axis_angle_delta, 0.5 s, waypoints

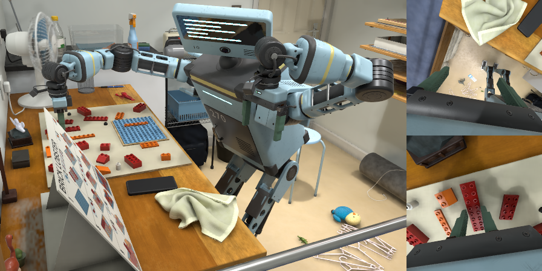R 643 -350 35, 0 -1 -100, -25 -97 1, 31. L 334 384 227, 0 0 -100, 0 -100 0, 110. Base. Camera 1057 1035 645, -57 -71 -42, -79 61 5

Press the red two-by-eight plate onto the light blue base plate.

right position: 0.0 0.0 -0.7; rotation: 0.14 -0.97 -0.22 0.1; gripper: 0.0
left position: 0.0 0.0 0.0
base: 0.0 0.0 0.0
